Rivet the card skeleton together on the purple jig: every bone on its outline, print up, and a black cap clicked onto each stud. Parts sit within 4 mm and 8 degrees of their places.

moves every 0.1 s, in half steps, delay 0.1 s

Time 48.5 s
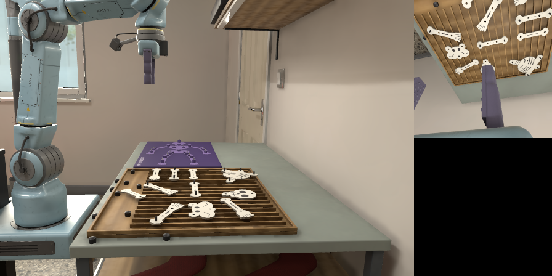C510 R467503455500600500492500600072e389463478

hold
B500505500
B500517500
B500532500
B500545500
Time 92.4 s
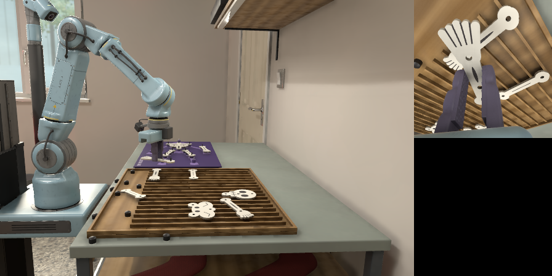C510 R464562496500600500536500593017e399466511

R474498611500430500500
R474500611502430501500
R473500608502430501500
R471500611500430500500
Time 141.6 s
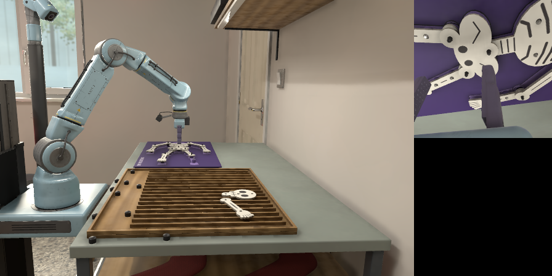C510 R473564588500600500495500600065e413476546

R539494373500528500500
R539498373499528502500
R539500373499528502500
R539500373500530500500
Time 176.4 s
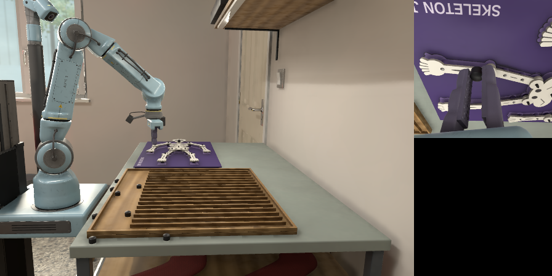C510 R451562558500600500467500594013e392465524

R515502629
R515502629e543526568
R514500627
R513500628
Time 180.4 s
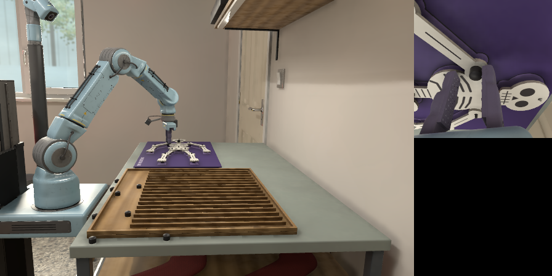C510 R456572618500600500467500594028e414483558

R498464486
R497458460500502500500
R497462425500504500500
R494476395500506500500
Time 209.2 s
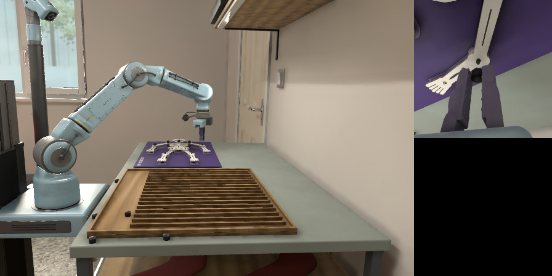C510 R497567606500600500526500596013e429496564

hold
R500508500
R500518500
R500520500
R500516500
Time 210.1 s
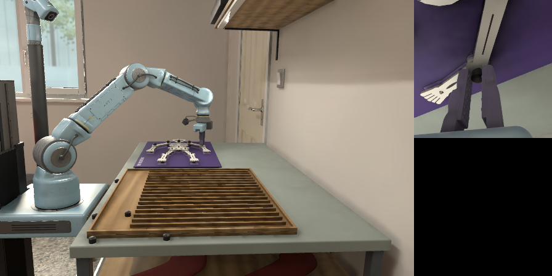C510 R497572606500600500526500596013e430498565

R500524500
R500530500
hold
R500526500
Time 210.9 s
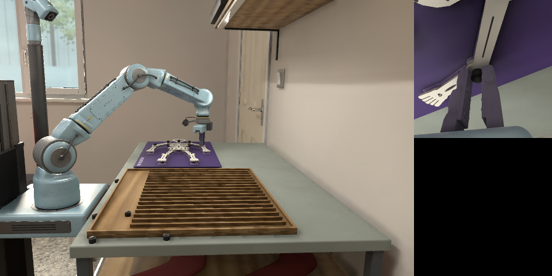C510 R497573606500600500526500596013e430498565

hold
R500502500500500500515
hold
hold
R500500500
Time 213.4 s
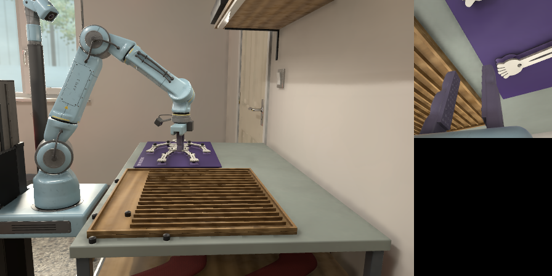C510 R479562528500600500512500599028e408469524

R471500377500494500500
R471500377500494500500
R469500376500492500500
R470500374500492500500
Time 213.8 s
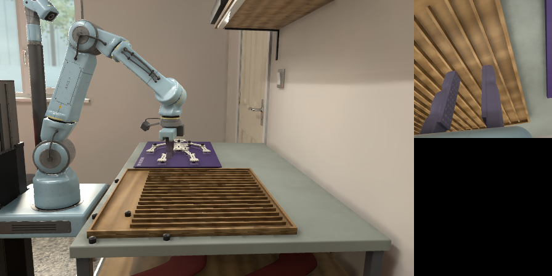C510 R472562501500600500507500600028e404467516

R472500375499492502500
R471500377497492500500
R471500377498494499500
R472500375500494500500
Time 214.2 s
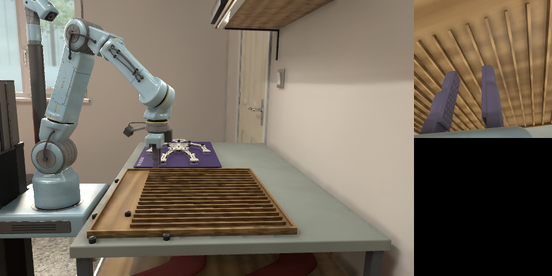C510 R466562474500600500500500600028e405468508

R470500374500494500500
R469500376500494500500
R471500377500494500500
R472500381497494500500
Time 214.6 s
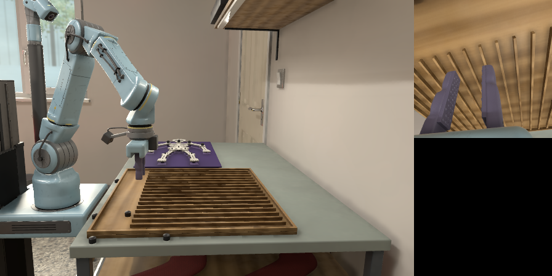C510 R459562447500600500496500600028e409471497

R476502396498494499500
R481508423
R488516450
R494512478499500502500
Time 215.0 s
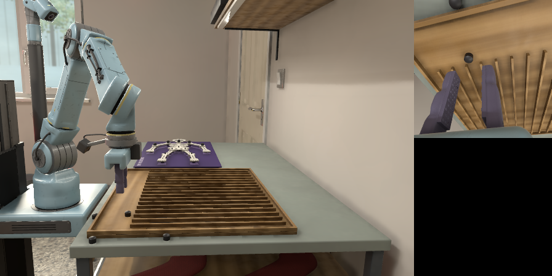C510 R454563424500600500492500600028e414475486

hold
hold
R513514502500500500497e516508502
R525532504
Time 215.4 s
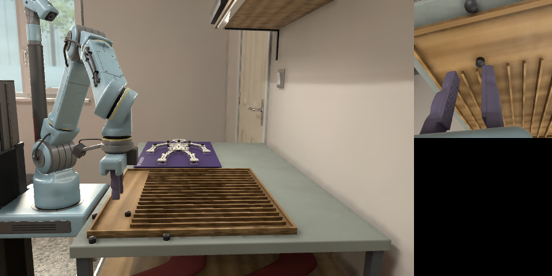C510 R453564421500600500492500600028e415477484

R526540505
R518538503
R510534503
R504526501
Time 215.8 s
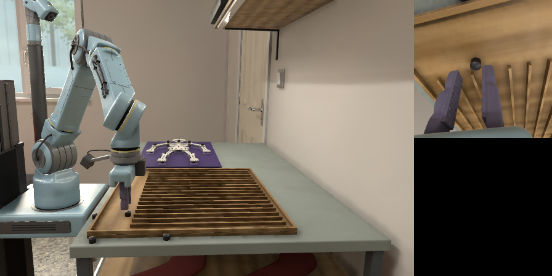C510 R458572422500600500492500600025e420480482

R500516500
R500512500
hold
R500502500
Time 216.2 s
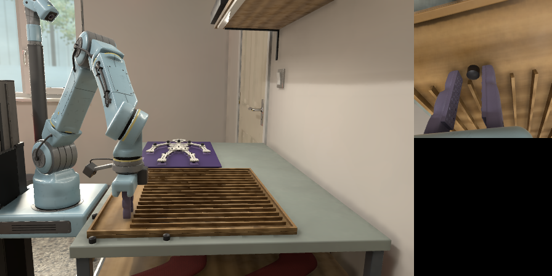C510 R459576422500600500492500600025e422481481

hold
hold
R500500500498500499475
hold
R500500500500500500500
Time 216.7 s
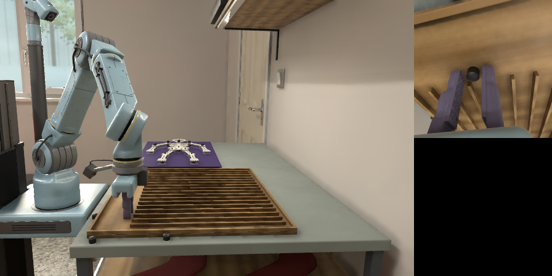C510 R459577422500600499492501600017e422481481

hold
hold
hold
R500490500
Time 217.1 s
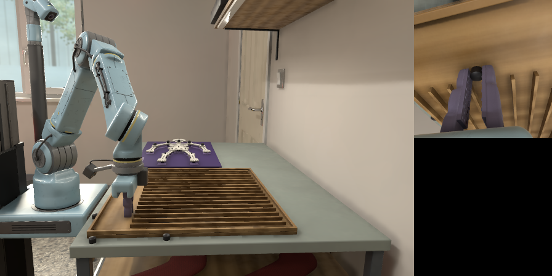C510 R459577422500600500492500600013e422481481

R500476500
R500460513
R502448534
R506448565
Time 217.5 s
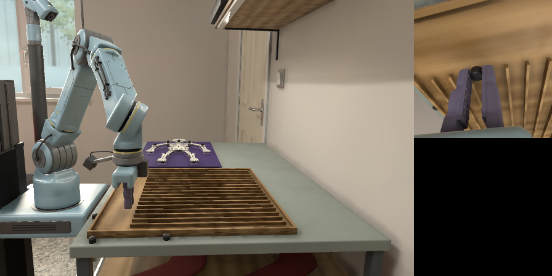C510 R459570424500600500492500600013e420480483

R508458599
R509474620
R510486628
R510496628
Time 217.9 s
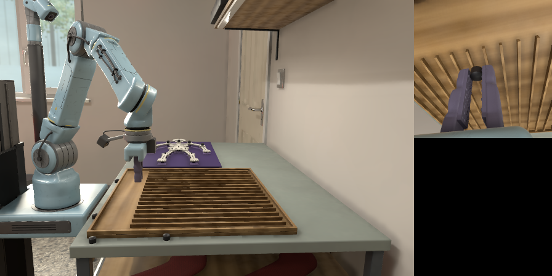C510 R460562446500600499492501600013e411472496

R511500631
R510500628
R510500628
R509500627
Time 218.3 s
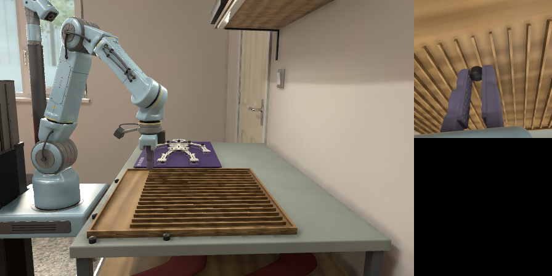C510 R463562474500600499492501600013e403467507

R510500628
R512500630
R510500628
R510500628
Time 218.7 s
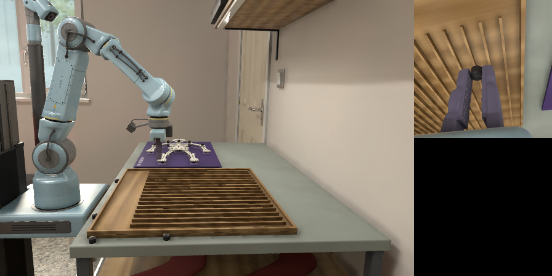C510 R465562502500600499492501600013e397466514

R510500628
R513500628
R512500630
R510500628e519508545
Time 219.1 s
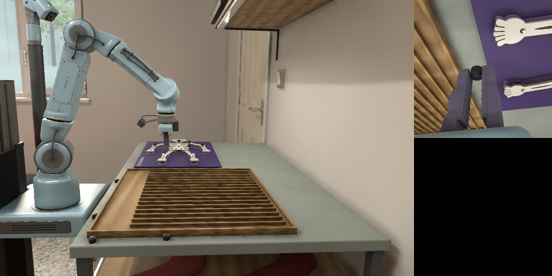C510 R467562530500600499492501600013e398466520

R510500628e521512549
R510500628e524514551
R512500630
R511500631
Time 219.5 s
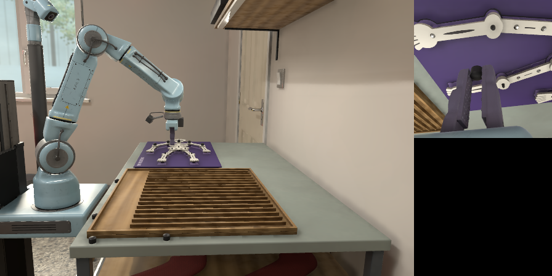C510 R469562558500600499492501600013e403468530

R510500628
R509502617
R508508602
R507516573
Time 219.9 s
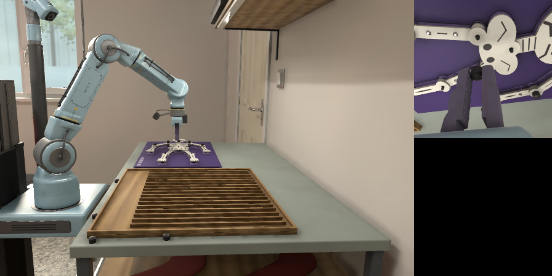C510 R471562585500600499492501600013e409474543

R504522544
R502520517
R502510504
hold
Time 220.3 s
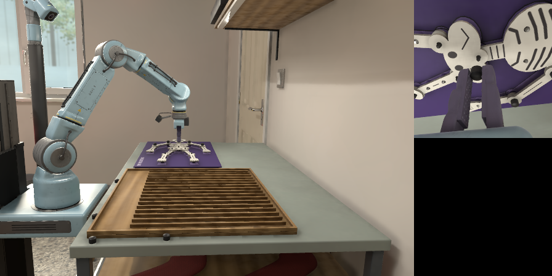C510 R471566593500600500492500600013e413478550

hold
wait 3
R500498497
hold
R500500500
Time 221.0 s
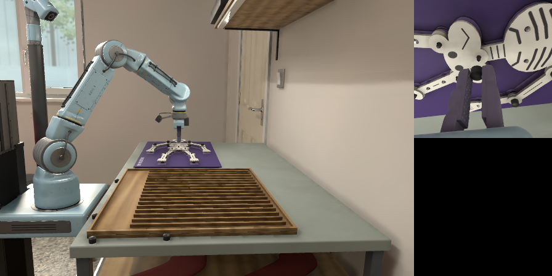C510 R471566593500600500492500600013e413478550

hold
R500502500
R499510502
R500520503
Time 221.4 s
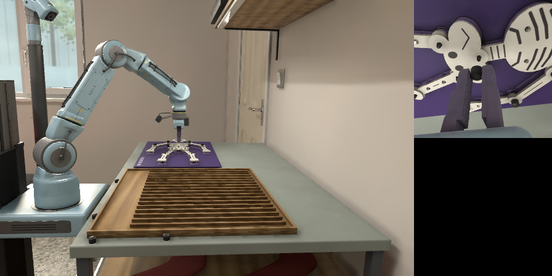C510 R471567593500600500492500600013e413478550

R500520503
R499516502502500501500
R499514502
R500516500
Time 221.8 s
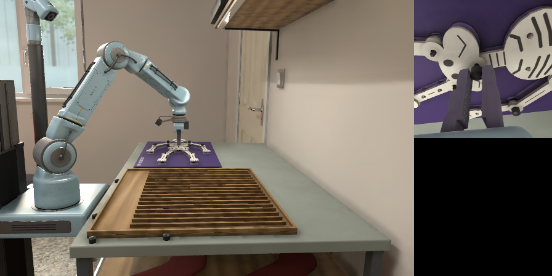C510 R471571594499600500492500600013e414479551

R500518500
R500520500
R500526500
R500530500
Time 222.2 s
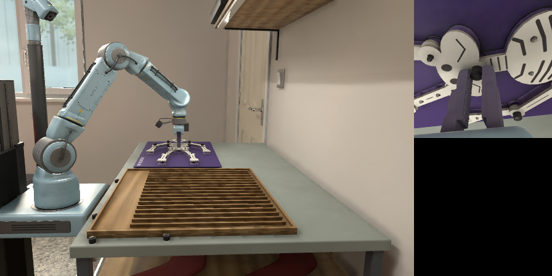C510 R471572594500600500492500600013e415480551

hold
R500526500
R500512500
R500500500
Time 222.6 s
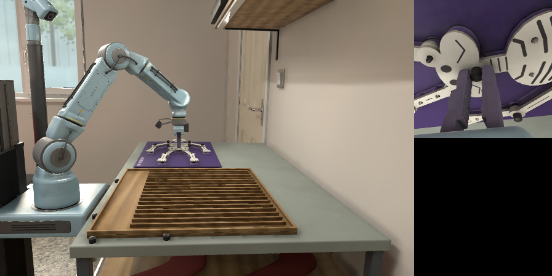C510 R471573594500600500492500600013e415480551

R500498500
hold
hold
hold
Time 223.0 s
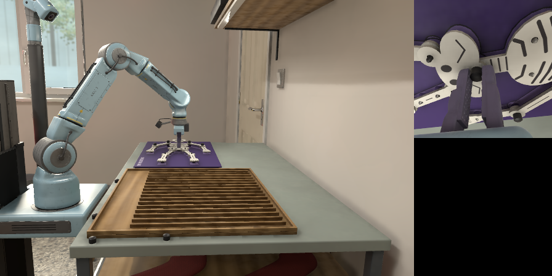C510 R471573594499600500492500600013e415480551

R500500500500500500515
hold
hold
hold
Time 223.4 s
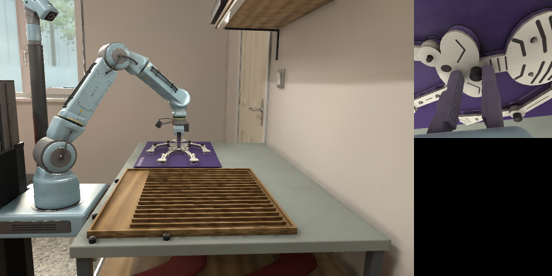C510 R471573594499600500492500600028e415480551

R500498500
R500496503
R499494504
R499482504
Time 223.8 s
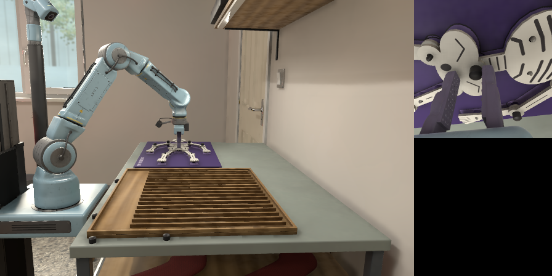C510 R471572594499600500492500600028e415480551

R498470499
R495460474
R487460445
R481468410
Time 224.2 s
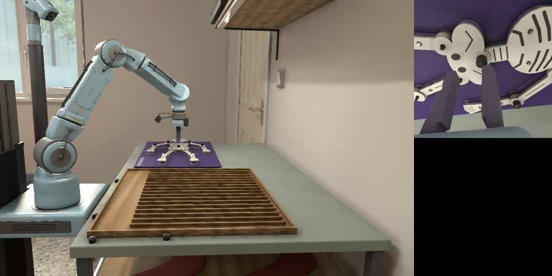C510 R471565591500600500492500600028e412477549

R473484387
R473494374
R471498373
R472500375
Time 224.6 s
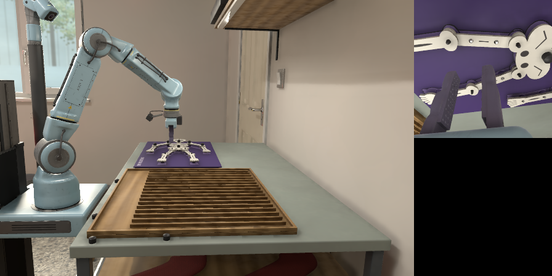C510 R465562566500600501492499600028e404470535

R471502373
R471500373
R472500375
R472500375
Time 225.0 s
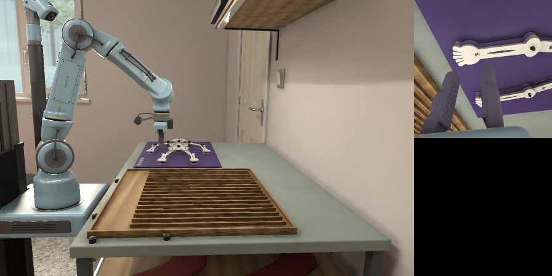C510 R459562538500600501492499600028e394465523

R472500375
R473500374
R473500374
R474500372498500499500
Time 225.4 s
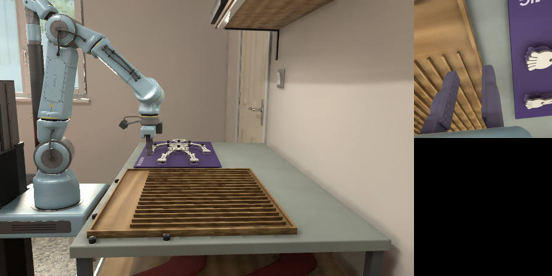C510 R453562511500600501492499600028e387463515

R475500375
R475500375
R472500375
R470500374
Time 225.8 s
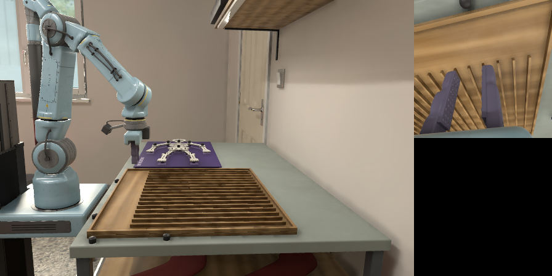C510 R447562484500600500492500600028e386463510

R472500375
R474500372
R474500372
R473500374
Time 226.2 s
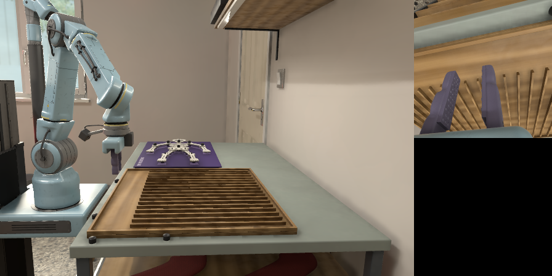C510 R441562456500600500492500600028e392465506

R473500374
R474504379e556526447
R477510395e551528446
R484518425
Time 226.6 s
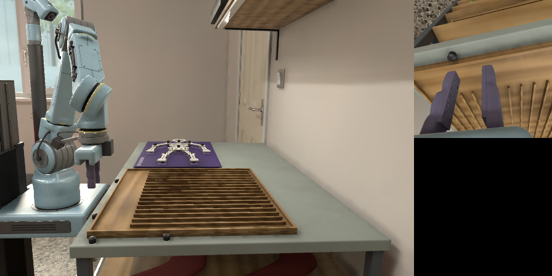C510 R435563430500600500492500600028e404469495

R491524453
R496518479
hold
hold
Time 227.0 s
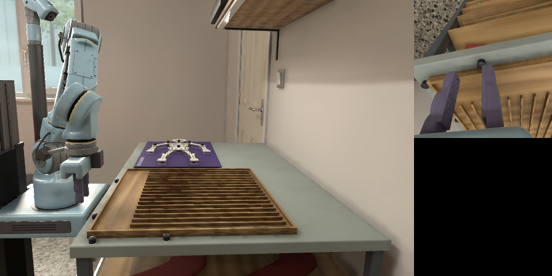C510 R433566421500600500492500600028e410473487

hold
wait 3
R502500501
hold
hold
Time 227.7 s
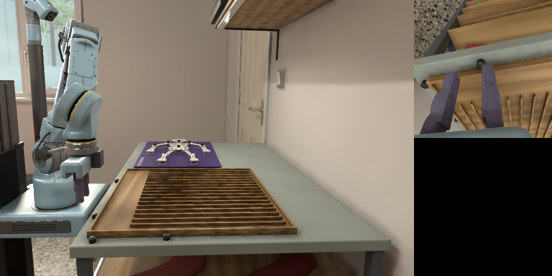C510 R434566421500600500492500600028e410473487

hold
R510516503500500500497
R524530505500500500497
R526538505
R519538502
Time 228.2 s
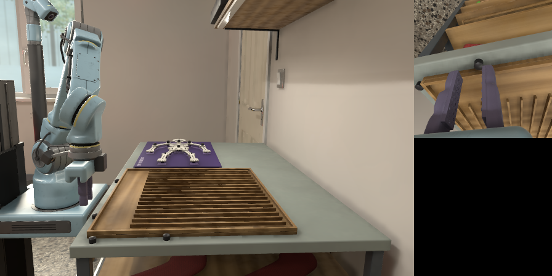C510 R436570422500600500492500600025e412474487

R509534502
R504524501
R500516500
R500512500
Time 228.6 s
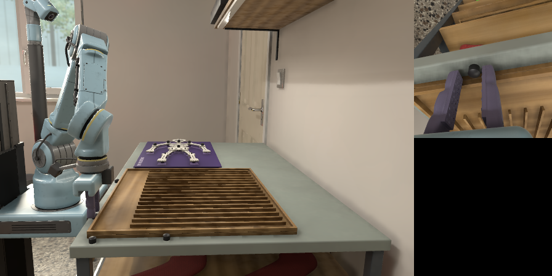C510 R439577422500600500492500600025e416477484

R500506500
hold
hold
R500500500500500500475
hold
